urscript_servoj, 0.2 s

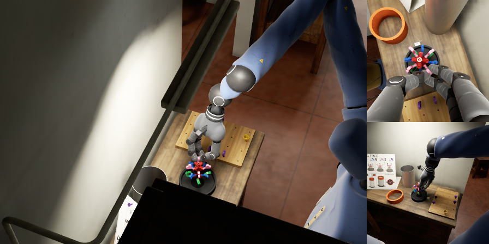R joints 142 31 -120 128 -43 27 -154, 579 -1 96, 7 30 -95, 98 -21 1, 0, tips 0 -5 174, 15 10 178, -15 3 175. Torso joints 457. Camera 110 1013 1655, 30 -56 -78, -87 -49 2
servoj([2.4767, 0.5377, -2.0979, 2.2364, -0.7573, 0.4663, -2.6945])
rq_move(255)
set_thumb([0.000, -0.005, 0.174])
set_index([0.015, 0.010, 0.178])
set_middle([-0.015, 0.003, 0.175])
set_torso([0.457])

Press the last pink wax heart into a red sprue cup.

servoj([2.4770, 0.5386, -2.0991, 2.2329, -0.7585, 0.4723, -2.7020])
set_thumb([0.000, 0.016, 0.161])
set_index([0.015, -0.012, 0.167])
set_middle([-0.015, -0.011, 0.168])
